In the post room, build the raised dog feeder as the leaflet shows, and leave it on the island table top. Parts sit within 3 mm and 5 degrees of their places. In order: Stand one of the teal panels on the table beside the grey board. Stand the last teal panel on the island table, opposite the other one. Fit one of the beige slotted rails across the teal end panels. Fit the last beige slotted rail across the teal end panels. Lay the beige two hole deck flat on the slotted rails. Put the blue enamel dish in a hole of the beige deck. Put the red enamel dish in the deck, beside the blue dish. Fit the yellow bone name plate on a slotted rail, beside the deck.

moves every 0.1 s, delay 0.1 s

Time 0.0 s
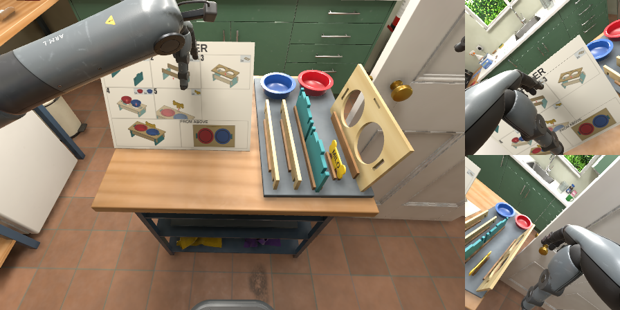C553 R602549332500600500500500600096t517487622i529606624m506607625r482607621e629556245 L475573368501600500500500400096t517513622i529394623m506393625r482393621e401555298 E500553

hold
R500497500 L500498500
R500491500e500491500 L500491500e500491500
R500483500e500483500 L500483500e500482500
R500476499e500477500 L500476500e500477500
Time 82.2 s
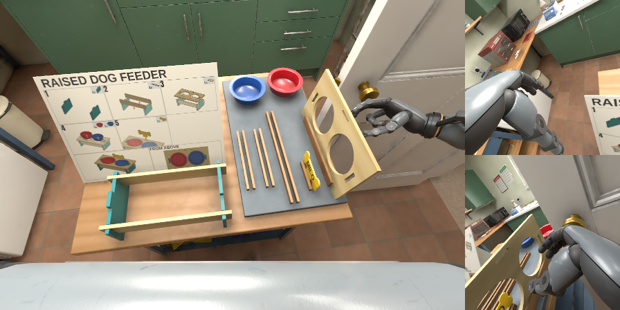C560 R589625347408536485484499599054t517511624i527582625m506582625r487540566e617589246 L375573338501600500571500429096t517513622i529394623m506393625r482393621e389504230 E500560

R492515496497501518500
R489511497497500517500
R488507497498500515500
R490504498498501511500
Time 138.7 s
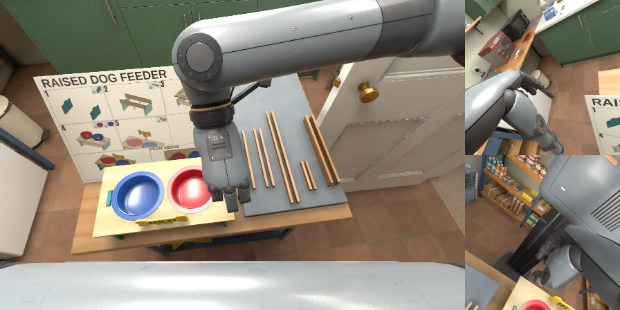C560 R504598291506600499517498402021t517528624i525566625m506565625r487540567e580535311 L375574338501600500571500429096t517513622i529394623m506393625r482393621e389504230 E500560

R545499509e538493478
R538499508
R527499506
R516500504
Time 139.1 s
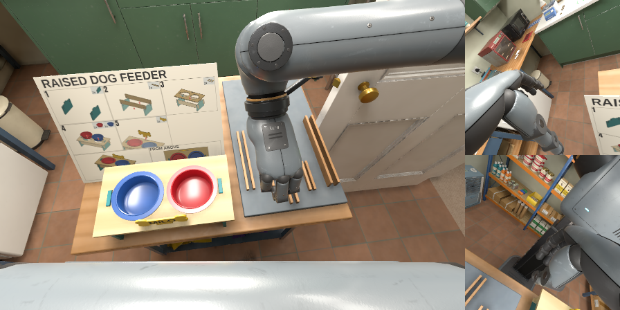C560 R524598295506600499517498402021t517528624i525566625m506565625r487540567e597533302 L375574338501600500571500429096t517513622i529394623m506393625r482393621e389504230 E500560

R507500502
hold
hold
hold
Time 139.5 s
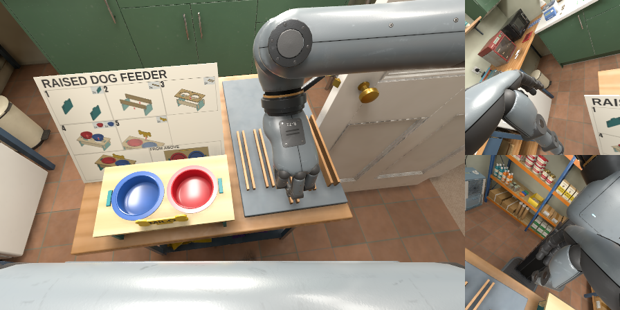C560 R528598296506600498517497402021t517528624i525566625m506565625r487540567e600533300 L375574338501600500571500429096t517513622i529394623m506393625r482393621e389504230 E500560

hold
hold
hold
hold
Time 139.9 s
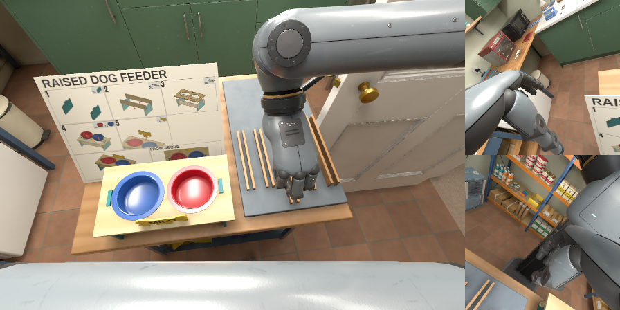C560 R528598296507600498517497402021t517528624i525566625m506565625r487540567e600533300 L375574338501600500571500429096t517513622i529394623m506393625r482393621e389504230 E500560

hold
hold
hold
hold
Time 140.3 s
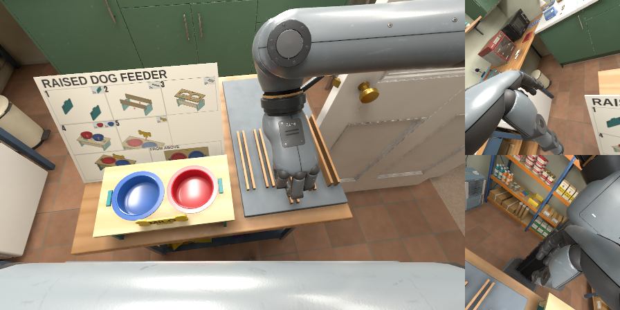C560 R528598296507600498517497402021t517528624i525566625m506565625r487540567e600533300 L375574338501600500571500429096t517513622i529394623m506393625r482393621e389504230 E500560

done
